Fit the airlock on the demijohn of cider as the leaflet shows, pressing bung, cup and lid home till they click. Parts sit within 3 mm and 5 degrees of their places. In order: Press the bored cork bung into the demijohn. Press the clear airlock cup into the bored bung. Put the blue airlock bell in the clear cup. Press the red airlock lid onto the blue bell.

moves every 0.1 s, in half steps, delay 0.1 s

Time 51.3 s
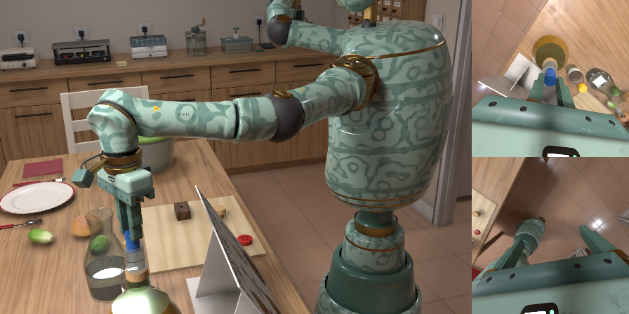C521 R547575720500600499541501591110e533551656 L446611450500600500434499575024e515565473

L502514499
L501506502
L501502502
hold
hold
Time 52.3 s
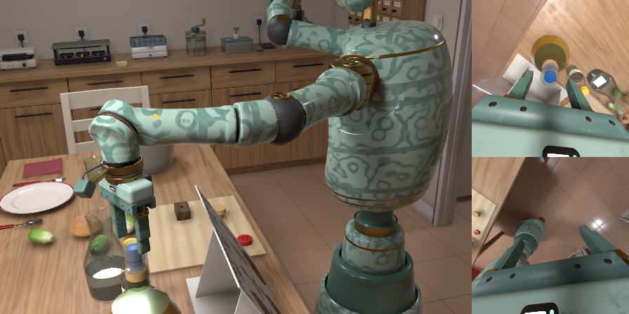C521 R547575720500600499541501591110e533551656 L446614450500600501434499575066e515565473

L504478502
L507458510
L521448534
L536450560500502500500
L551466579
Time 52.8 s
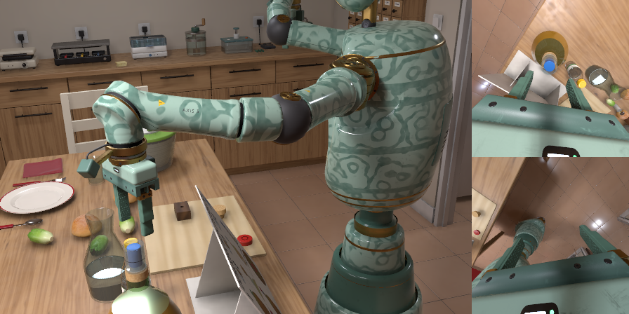C521 R547575720500600499541501591110e533551656 L450604457499600500434499575066e521565469

L559486591502502499500
L562502596502502499500
L559508595
L559514595503502498500e536512485
L562518596503504498500e530512487
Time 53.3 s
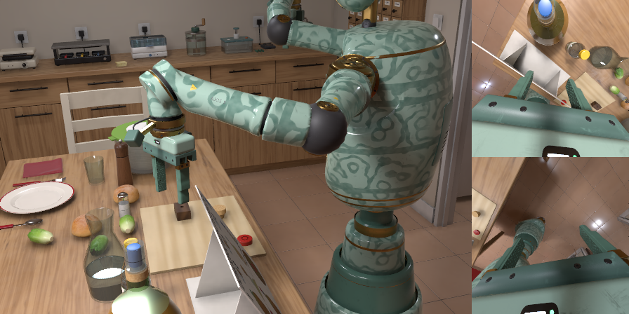C521 R547575720500600499541501591110e533552656 L465604480499600499435499576066e534568463

L562522596e526510492
L559522595e517504493
L558528593503502498500e512502497
L557534594502504499500e502500499
L554542594e491498501
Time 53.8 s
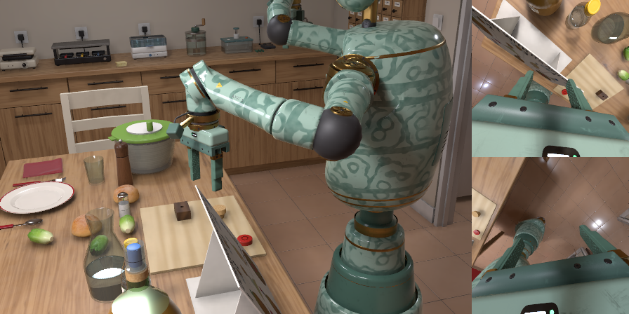C521 R547575720500600499541501591110e533552656 L480611504499600500437499578066e539569462

L548546593e479498505
L542554590503502498500e468496510
L537562586503504498500e457496515
L531570585
L526576581502502499500
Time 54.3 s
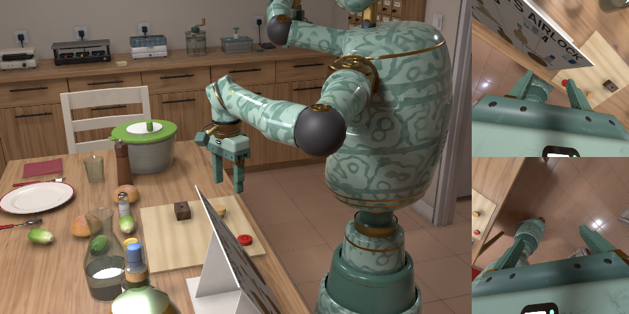C521 R547575720500600499541501591110e533552656 L491626527500600500439500579066e529568465

L521578578503502501500
L519580574503504501500
L516584574e419510555
L515586572502502499500e419514562
L513586569e423522569
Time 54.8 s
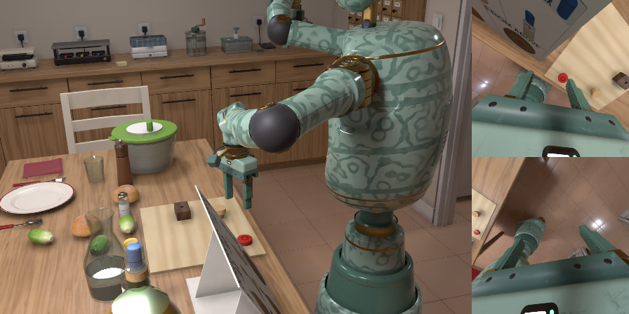C521 R547575720500600499541501591110e533551656 L495647546500600500440500580066e508571478

L514588568503504501500e433536572
L512588567
L513588566
L511582560500502500500
L510572551
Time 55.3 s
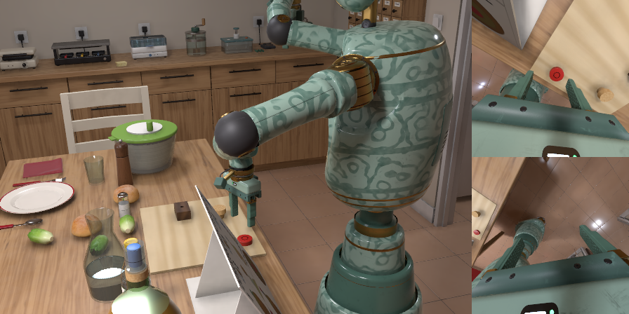C521 R547575720500600499541501591110e533552656 L498669563500600500442500581066e494582498

L506554534
L505538518
L503520508
hold
hold
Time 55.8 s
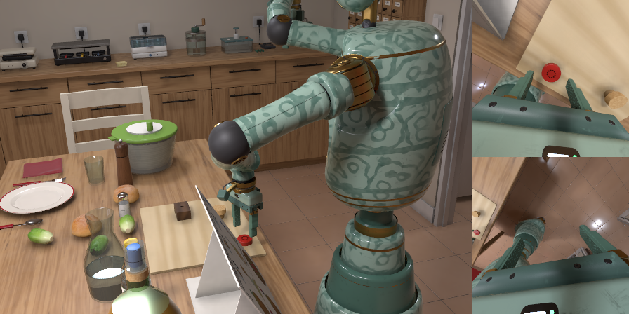C521 R547575720500600499541501591110e533551656 L498678568500600500442500582066e492588505

hold
L502500499
hold
L502500499
L502500499
hold
L502500499
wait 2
L498508501
L499520503
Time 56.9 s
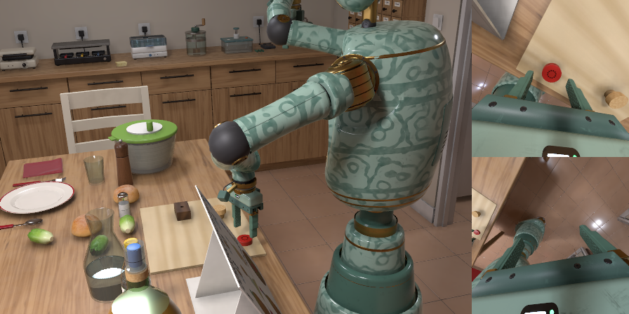C521 R547575720500600499541501591110e533551656 L498679568500600500442500582066e492588505

L499530503
L498534501
L500530500
L500520500
hold
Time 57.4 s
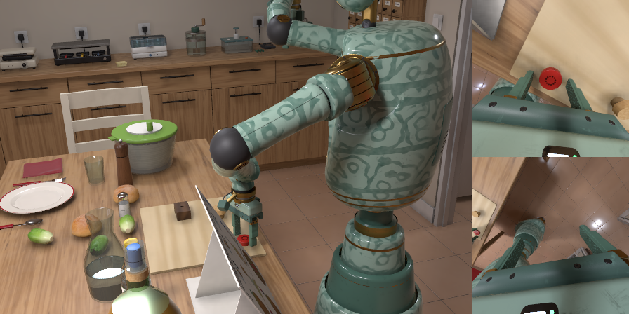C521 R547575720500600499541501591110e533551656 L498686568500600500442500582066e492593507

L500502500
hold
hold
L500498500500500500460
L501498502500500500460
L501498502500500500460
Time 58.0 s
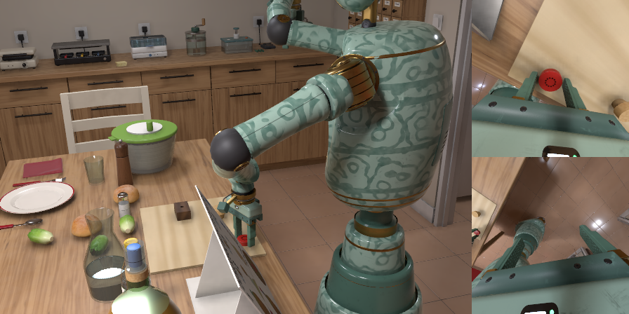C521 R547575720500600499541501591110e533551656 L498687569500600500442500582043e492593507

L502500499500500500490
L502496499500500500490
L502478499500500500490
L501454497
L500426490
L501408480500498500500
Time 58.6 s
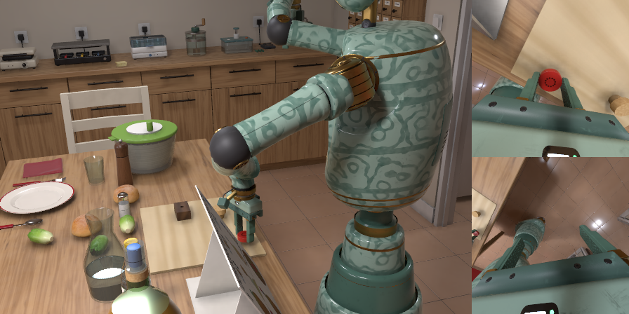C521 R547575720500600499541501591110e533551656 L498680568500600500442500582043e492588504

L502398467e511436449
L501400458500498500500
L498402451499498498500
L495406443499498498500
L492410435499496498500
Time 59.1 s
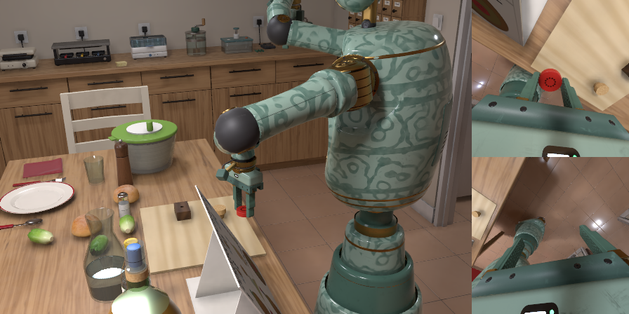C521 R547575720500600499541501591110e533551656 L498654558499600501441499581043e500573487

L490414432
L484416426
L480422424497498499500
L477424419
L474430419497498499500
